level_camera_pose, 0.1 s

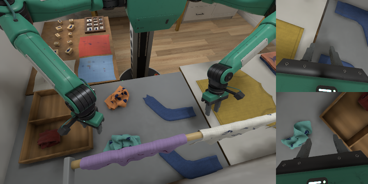R -184 567 162, -7 98 -16, -93 -1 36, 63. L 388 589 256, 18 89 -43, -93 0 -38, 43. Base. Camera 719, 2 85 52, 100 -3 0
R454642290493598484407499536063 L597647314518589457407500462043 B500500500

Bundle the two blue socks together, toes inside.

R465643290495598480403500523060 L597650308517586453406499465041
